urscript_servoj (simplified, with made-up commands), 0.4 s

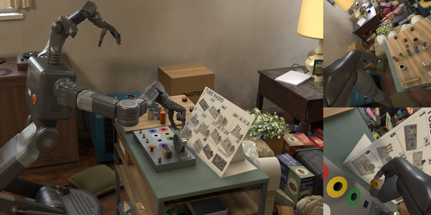R joints 95 63 -85 108 45 -82 48, 560 -381 101, -5 -37 -93, 99 -14 1, 11, tips 16 29 124, 16 63 125, 7 45 63, -10 43 56, -22 41 51. L joints 139 49 -77 111 95 -103 62, 434 192 404, 0 0 -100, -100 0 0, 96, tips 15 12 123, 21 -106 124, 4 -106 125, -13 -107 122, -28 -104 102. Torso joints 161. Base. Camera -415 -1997 1006, 44 81 -39, 88 -47 1
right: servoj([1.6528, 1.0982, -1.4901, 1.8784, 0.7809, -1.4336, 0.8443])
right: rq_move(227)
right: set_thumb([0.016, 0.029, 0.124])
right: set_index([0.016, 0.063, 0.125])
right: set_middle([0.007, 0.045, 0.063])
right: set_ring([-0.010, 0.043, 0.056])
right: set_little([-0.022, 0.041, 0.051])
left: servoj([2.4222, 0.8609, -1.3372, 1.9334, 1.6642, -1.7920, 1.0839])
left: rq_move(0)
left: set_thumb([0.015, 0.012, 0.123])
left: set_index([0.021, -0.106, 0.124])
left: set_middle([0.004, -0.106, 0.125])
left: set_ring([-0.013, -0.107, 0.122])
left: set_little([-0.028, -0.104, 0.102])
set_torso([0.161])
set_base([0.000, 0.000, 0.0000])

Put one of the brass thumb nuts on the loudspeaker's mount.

right: servoj([1.6153, 1.2658, -1.4594, 1.8881, 0.7794, -1.4692, 0.8932])
right: rq_move(255)
right: set_thumb([0.016, 0.042, 0.120])
right: set_index([0.018, 0.049, 0.121])
right: set_little([-0.021, 0.041, 0.051])
left: servoj([2.4215, 0.8603, -1.3379, 1.9326, 1.6630, -1.7916, 1.0831])
set_base([0.000, 0.000, -0.0002])
